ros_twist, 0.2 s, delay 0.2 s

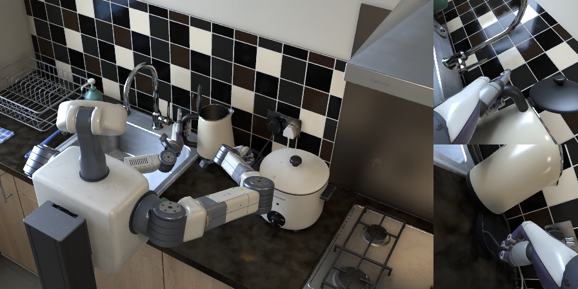R 736 -98 55, 34 -31 -89, 86 49 16, 0, tips 14 36 125, 21 50 125, 3 53 126, -13 47 122, -27 49 109. L 776 149 161, 84 -47 25, -48 -87 -3, 0, tips 65 -96 79, 22 -35 65, 5 -35 56, -12 -34 53, -29 -43 66. Base. Camera -748 -861 1479, 67 40 -62, 53 -85 2

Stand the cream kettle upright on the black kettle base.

right_twist: {linear: {x: 0.002, y: -0.001, z: 0.001}, angular: {x: 0.00, y: 0.00, z: 0.00}}
right_gripper: {position: 0.000}
right_thumb: {thumb_x: -0.003, thumb_y: -0.056, thumb_z: 0.015}
right_index: {index_x: 0.005, index_y: 0.060, index_z: 0.014}
right_middle: {middle_x: 0.001, middle_y: 0.045, middle_z: 0.009}
right_ring: {ring_x: 0.000, ring_y: 0.040, ring_z: 0.005}
right_little: {little_x: -0.004, little_y: 0.036, little_z: 0.005}
left_twist: {linear: {x: 0.000, y: 0.000, z: 0.000}, angular: {x: 0.00, y: 0.00, z: 0.00}}
left_gripper: {position: 0.000}
left_thumb: {thumb_x: 0.000, thumb_y: 0.000, thumb_z: 0.000}
left_index: {index_x: 0.000, index_y: 0.000, index_z: 0.000}
left_middle: {middle_x: 0.000, middle_y: 0.000, middle_z: 0.000}
left_ring: {ring_x: 0.000, ring_y: 0.000, ring_z: 0.000}
left_little: {little_x: 0.000, little_y: 0.000, little_z: 0.000}
cmd_vel: {linear: {x: 0.000, y: 0.000}, angular: {z: 0.00}}
